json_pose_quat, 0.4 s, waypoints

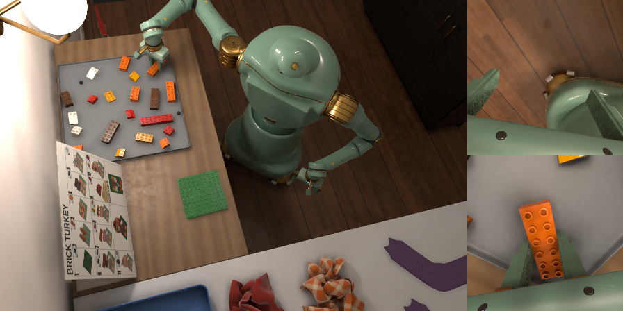R 282 -528 826, 1 0 -100, -1 -100 -1, 30. L 285 292 495, 1 0 -100, -1 -100 0, 110. Base. Camera 1068 141 2122, -41 -12 -90, -49 87 11
{"right": {"position": [0.282, -0.528, 0.826], "rotation": [0.003, -1.000, 0.005, -0.004], "gripper": 0.030}, "left": {"position": [0.285, 0.292, 0.495], "rotation": [0.001, -1.000, 0.005, -0.004], "gripper": 0.110}, "base": [0.000, 0.000, 0.000]}

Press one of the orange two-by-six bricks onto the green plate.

{"right": {"position": [0.283, -0.526, 0.831], "rotation": [0.001, -1.000, 0.005, 0.000], "gripper": 0.001}}
